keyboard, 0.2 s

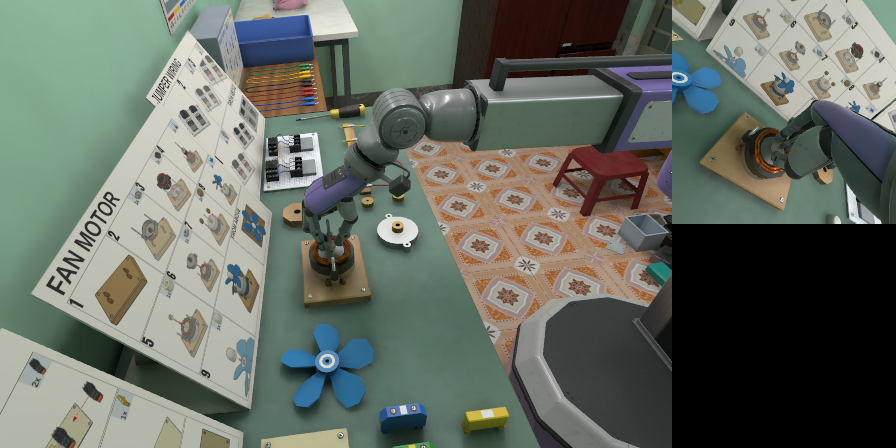R -40 462 498, 0 100 0, -99 0 -10, 9, tips 16 35 122, 23 62 123, 6 57 122, -8 29 64, -17 31 57. Base. Camera 538, -4 65 76, 100 7 0

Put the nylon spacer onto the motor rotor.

> f4 s1 x9
